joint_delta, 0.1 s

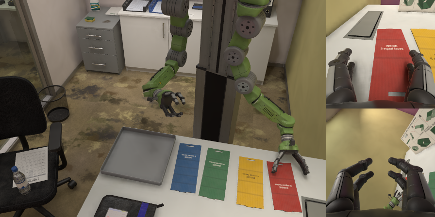R joints -6 -27 33 85 122 -72 84, 460 57 364, 38 90 20, 41 3 -91, 35, tips 18 -26 147, 18 26 146, -18 26 147, -18 -26 146. L joints 98 -16 28 46 95 -70 -6, 243 569 33, 79 42 -45, 45 -89 -4, 126, tips 18 74 146, 18 -74 146, -18 -74 147, -18 77 146. Torso joints 834. Base. Camera 1363 602 1250, -63 -44 -64, -56 83 -2

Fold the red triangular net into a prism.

R501500500500501499501501t500500500i500501501m500500500r500500500 L493448535546487498534499t500500500i500501500m500500500r500493502 B500500500
